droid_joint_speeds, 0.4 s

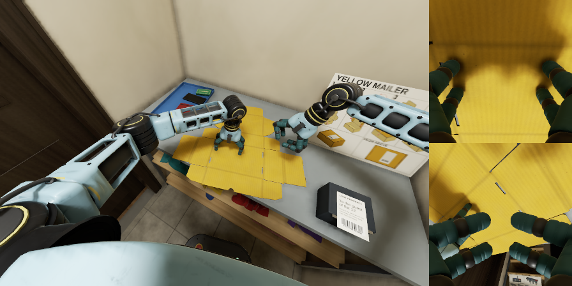R joints 96 47 -99 93 -71 70 -8, 511 -147 941, 0 35 -94, -65 -71 -27, 17, tips 19 -17 109, 19 17 109, -19 17 109, -19 -16 109. L joints 69 16 -78 74 -111 90 -34, 517 44 836, 0 0 -100, 0 -100 0, 90, tips 19 54 131, 19 -53 131, -19 -54 132, -19 53 131. Torso joints 668. Base. Head 14 52. Camera 125 16 1362, 60 15 -79, 23 -97 0

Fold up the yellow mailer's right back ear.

[-0.24, -0.06, 0.19, -0.51, 0.13, 0.06, -1.50, 0.84, 0.000, 0.000, 0.000, 0.000, 0.000, 0.000, 0.000, 0.000, 0.000, 0.000, 0.000, 0.000, 0.00, 0.00, 0.00, 0.00, 0.00, 0.00, 0.00, 0.33, 0.000, 0.000, 0.000, 0.000, 0.000, 0.000, 0.000, 0.002, -0.003, 0.000, 0.000, 0.000, 0.000, 0.000, 0.000, 0.000, 0.00, 0.00]
